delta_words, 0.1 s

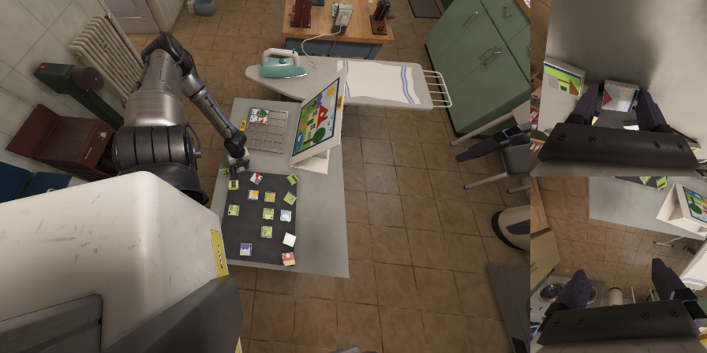R 317 225 73, 0 100 0, -26 0 97, 94. L -125 789 361, -2 98 -20, 94 9 34, 60. Base. Head 75 69. Camera 814, 0 93 36, 100 0 0

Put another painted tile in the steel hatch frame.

R right 0 L down 3 near 1 tipaway 0 E500500
